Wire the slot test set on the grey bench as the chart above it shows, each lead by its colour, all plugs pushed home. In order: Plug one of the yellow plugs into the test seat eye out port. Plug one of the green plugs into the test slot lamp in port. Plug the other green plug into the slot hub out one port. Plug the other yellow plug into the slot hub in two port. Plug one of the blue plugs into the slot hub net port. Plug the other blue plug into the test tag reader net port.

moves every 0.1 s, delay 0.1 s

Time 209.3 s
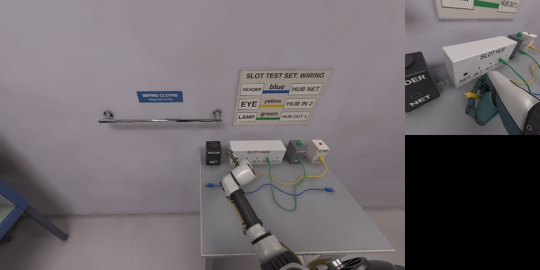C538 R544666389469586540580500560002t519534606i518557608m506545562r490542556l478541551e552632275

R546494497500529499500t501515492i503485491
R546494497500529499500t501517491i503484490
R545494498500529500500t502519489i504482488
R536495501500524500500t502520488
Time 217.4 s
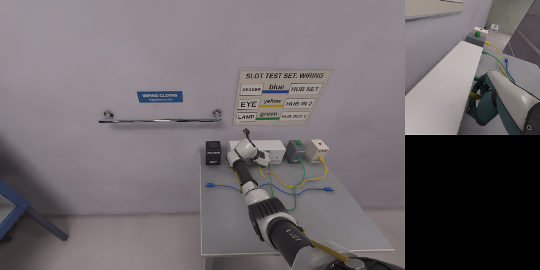C538 R573664404501593537600500498001t516535605i519557607m506546563r490544555l478542551e546616306

R497496506
R498496503
R498496502
hold
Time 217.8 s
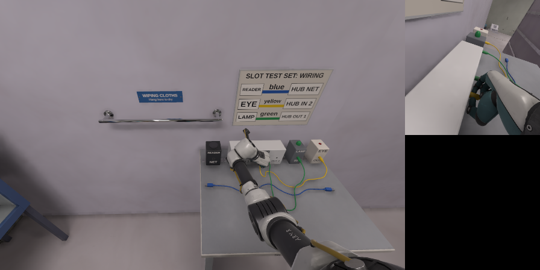C538 R573664403501593537600500498001t516535605i519557607m506546563r490544555l478542551e546616305

hold
R497496505
R496495507
R496495508
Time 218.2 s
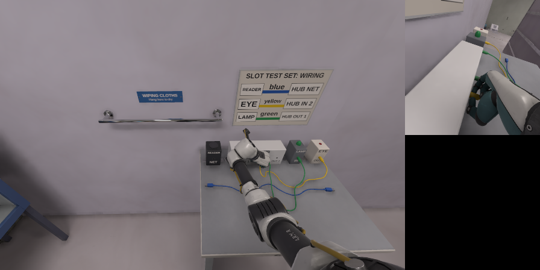C538 R573664403501593537600500498001t516535605i519557607m506546563r490544555l478542551e546616305

R497495509
R497495509
hold
R497495506
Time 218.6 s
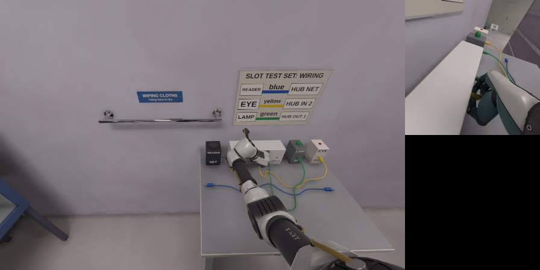C538 R573664404501593537600500498001t515535605i519557607m506546563r490544555l478542551e545615307

R497495504
R497496503
hold
hold
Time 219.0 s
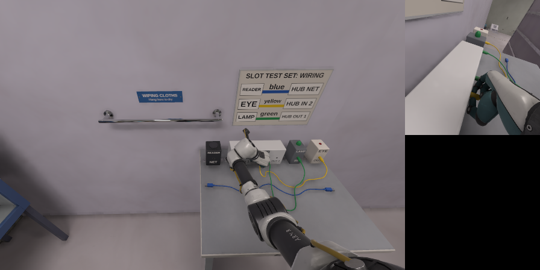C538 R573664403501593537600500498001t516535605i519557607m506546563r490544555l478542551e546616305

R498497503t503514493i503486492
R499498501t501505498i501494498
Rt500499500i500501500
Rt500497500i500502499
Rt500495500i500504499
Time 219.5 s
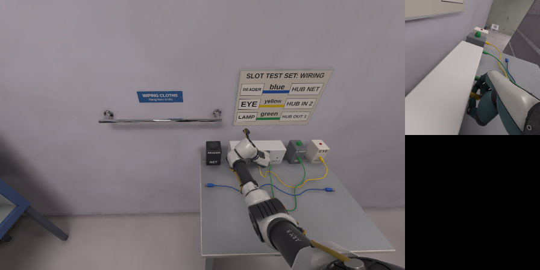C538 R573664403501593538600500498003t515534605i518559608m506546563r490544555l478542551e546616305

R499497499t501493501i499507500m500499505r500498504l500498504
R499490494t501496501m500499506r500497506l500499503
R500482488t501499501i499503501m500500506r500497505l501498505
R501476480m500500505r500499505l500500503
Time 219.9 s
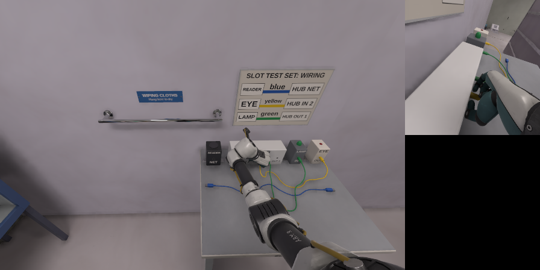C538 R573662402501593538600500498013t516528606i517566608m506545568r490541560l478540554e546617304

R503476473m500499505r500500504l500500503
R512482470496494497500t501500500l500500502
R524488470492487493500r500500502
R535494476488480489500m500500501l501500501
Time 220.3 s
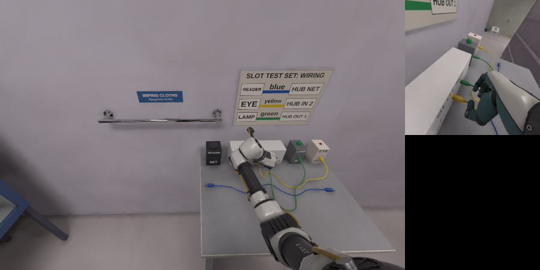C538 R576655392502594535600497504012t517528607i517566608m506544573r490540565l478540558e554622296

R541500481486477487500l501500501
R545503484485475486500
R545504485485475486500l500499501
R544503485485475486500
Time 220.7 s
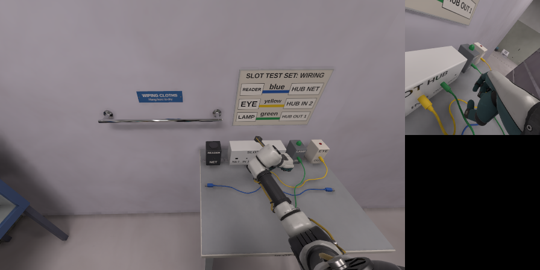C538 R594656384510598518591483537012t517528607i517566608m506544574r490540566l479540559e571622287

R544503484485475486500
R544503484486475486500
R544503484486474486500
R543504484486475486500
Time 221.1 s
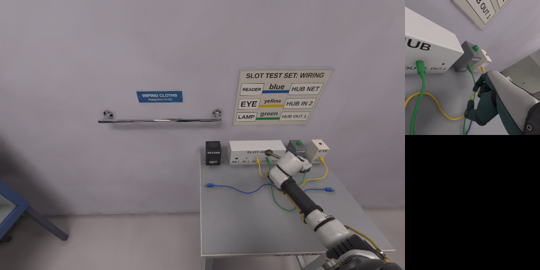C538 R612658378526596504568479570012t517528607i517566608m506544574r490540566l478539559e589614278

R543504484485475486500
R544504484485475486500
R543504484486475487500
R541504484486476487500
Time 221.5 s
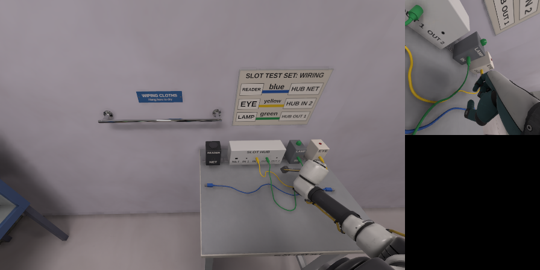C538 R631660372545589497535486593012t517528607i517566608m506544574r490540566l478539559e604602272

R539504485487478488500
R530502489490483490500
R519501492494488494500
R508499496497494497500
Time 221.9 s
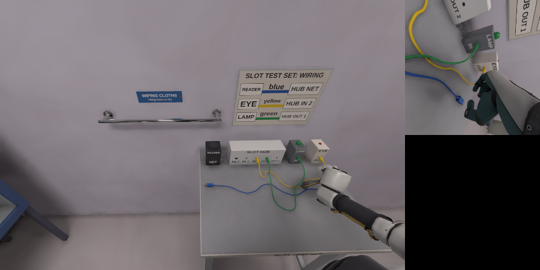C538 R646662367559581498506498600012t517528607i517566608m506544574r490540566l478539559e611590270

hold
R499498499
hold
hold
R501502499500501497500t500498500i500501500
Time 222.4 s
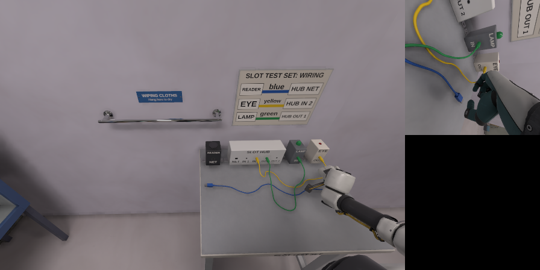C538 R648662366560580498503500600012t517528607i517566608m506544574r490540566l478539559e612589269

R503506500500501493500
R506513500500501489500
R507516500499501486500
R505516500499501487500
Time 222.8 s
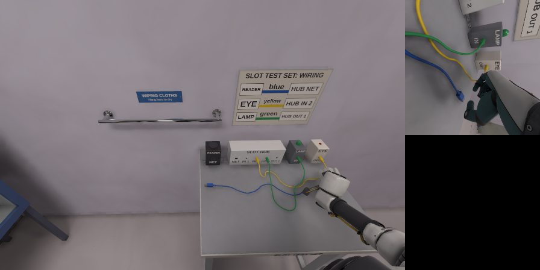C538 R651667366570571497504500600014t517526607i517567608m506544574r490540566l478539559e604601270

R502513500500501490500
R501511500500501494500
R501511499
R500510499
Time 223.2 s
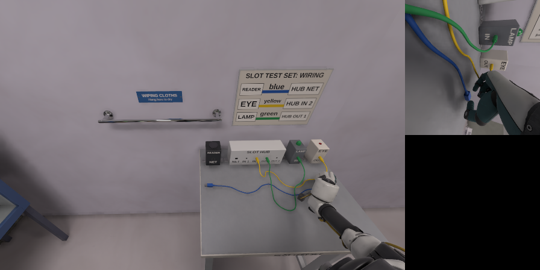C538 R652672366576564495506500600014t517526607i517567608m506544574r490540566l478539559e598608271

R499509499
R499505500
hold
Ri500501500
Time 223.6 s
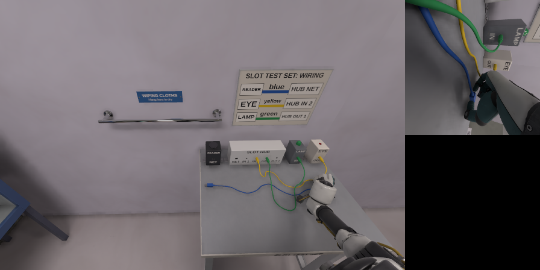C538 R653675367577564496506500600014t517526606i517567608m506544574r490540566l478539559e595611274

hold
hold
Rt501505500i501495500
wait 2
Ri501494500
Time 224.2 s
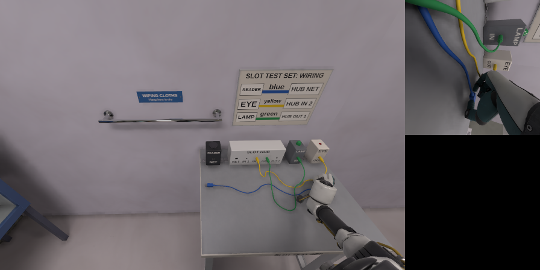C538 R653674367577564496506500600010t517529606i517566608m506544574r490540566l478539559e595611274

hold
Rt500498500i501494499
Rt500496500i501493499
Rt500497500
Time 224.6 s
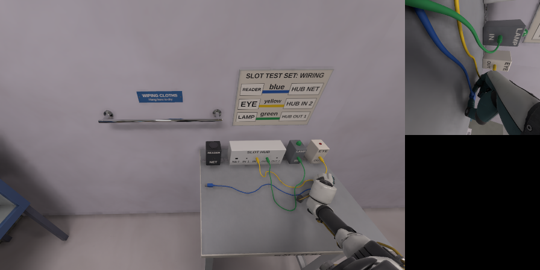C538 R653674367577564496505500600008t517531606i517564609m506544574r490540566l478539559e595611274

hold
Ri501493499
hold
Ri501493499
Ri501493498
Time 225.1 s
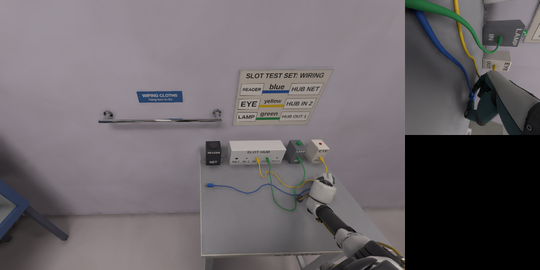C538 R653674367577564496505499600009t517528606i518560609m506544574r490540566l478539559e595611274

Ri501493498
Ri501493498
hold
Ri501493498
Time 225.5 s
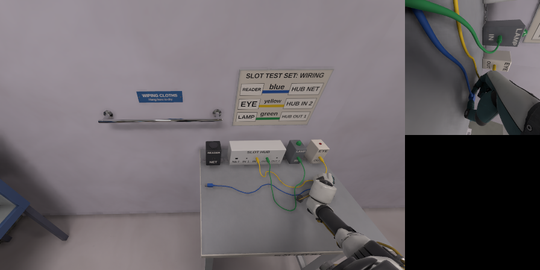C538 R653674367577564496505499600008t517528606i518557609m506544574r490540566l478539559e595611274

Ri501496499
Rt501508498i502491495m500500499r500500499l501500499
Rt501516494i503485490m500500497r500500497l501500497
Rt502521490i504479485
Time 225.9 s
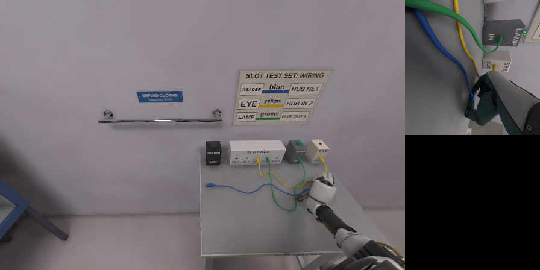C538 R653674367577564496505500600004t518531606i519557609m506544573r490540565l479539558e595611274

Ri504479485m500500497r500500497l501500497
R499500497t502520489i504477484m500500497r500500497
R500496497t502520488m500500497l501501498
R498487498t502520488i505476483m500500497r500500497l500500498
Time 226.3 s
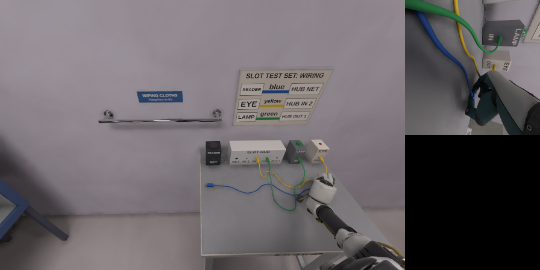C538 R652674367576564496506500600003t518532607i519557610m506544569r490540561l479539555e595611274

R494475499
R492473500t501517490i504479485m500500497r500501497l500500498
R494484499t501513493i503483489m500500497r500501497l500501498
Rt501510494i503485490m500500497
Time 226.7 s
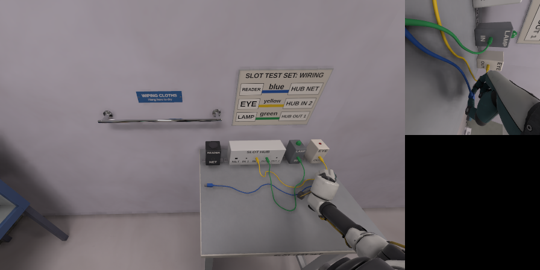C538 R650666367577564496505500600003t518532607i519557611m506544565r490541558l479540552e601605270

Rm500501498r500501498l500501499
R499498500l500501499
Ri503485491m500501499r500502499
R498497500500499500500
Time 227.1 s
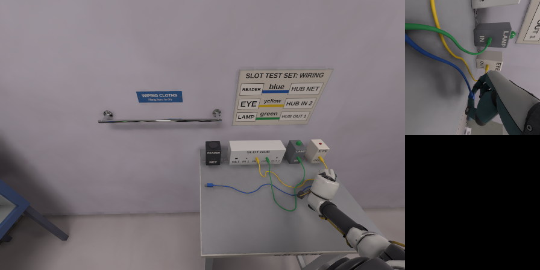C538 R650666366576564496506500600004t518532607i518557611m506545563r490542556l478541551e601605270

R491493501500496500500
R482487502500491500500
R470480504500485499500
R461476505500480499500
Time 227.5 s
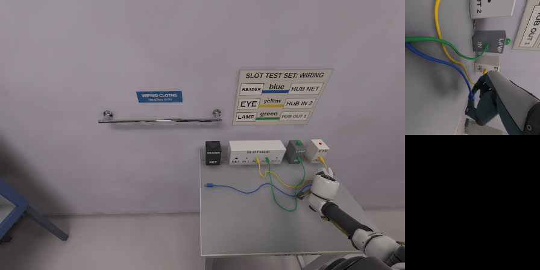C538 R646663367577564502497500600004t518532607i518557611m506545562r490543556l478541551e604603268

R454476506500478500500t500511494i503484490l500501500
R450478507500476501500t501513492i504482488
R448485508499476501500t501515491i504480486
R446491508499476501500t501517490i504479485
